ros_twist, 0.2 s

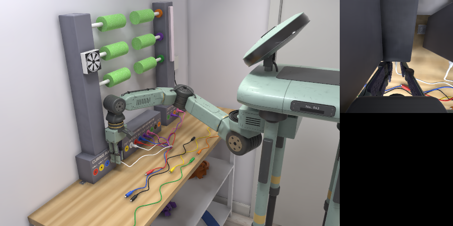R 695 248 66, 2 4 -100, 3 -100 -4, 19. Base. Camera -66 1091 753, 46 -79 -40, -87 -49 -3

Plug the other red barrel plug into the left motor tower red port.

twist: {linear: {x: -0.091, y: -0.010, z: 0.077}, angular: {x: -0.04, y: 0.01, z: 0.26}}
gripper: {position: 0.019}
cmd_vel: {linear: {x: 0.000, y: 0.000}, angular: {z: 0.00}}
